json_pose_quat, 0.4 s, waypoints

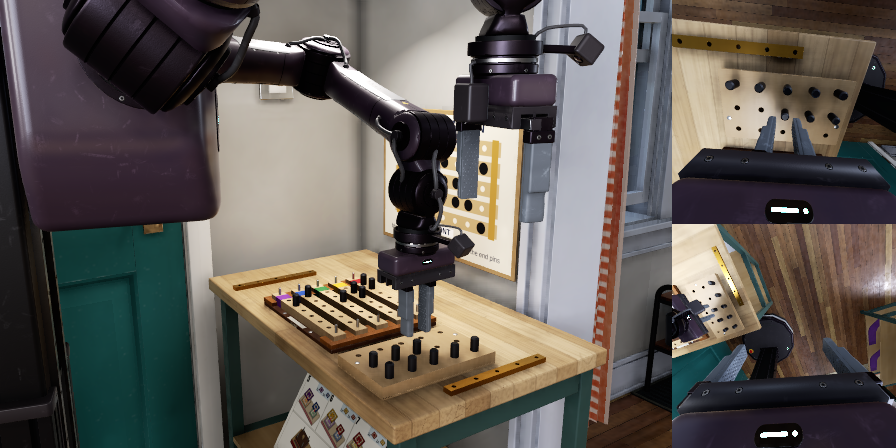R 400 -195 1130, 0 0 -100, 0 -100 0, 110. L 431 62 883, 0 0 -100, -97 -25 0, 23. Base. Camera 69 -727 1252, 28 93 -24, 96 -29 -1
{"right": {"position": [0.400, -0.195, 1.130], "rotation": [0.000, -1.000, 0.000, 0.001], "gripper": 0.110}, "left": {"position": [0.431, 0.062, 0.883], "rotation": [0.001, 0.789, -0.614, 0.002], "gripper": 0.023}, "base": [0.000, 0.000, 0.000]}

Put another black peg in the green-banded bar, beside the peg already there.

{"right": {"position": [0.399, -0.194, 1.131], "rotation": [0.000, -1.000, 0.000, 0.000]}, "left": {"position": [0.430, 0.055, 0.882], "rotation": [0.001, 0.790, -0.614, 0.002]}}
